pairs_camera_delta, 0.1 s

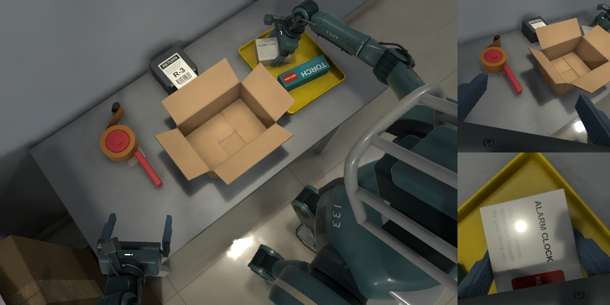R 149 -346 1316, -37 32 87, -12 -95 30, 85. L -190 148 828, 1 -61 79, 100 4 2, 110. Base. Camera 1906, -1 -32 -95

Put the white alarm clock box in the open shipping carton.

R: position x=+0 y=-4 z=-11 rotation rx=+0.0 ry=+0.1 rz=+0.1 grip=-2
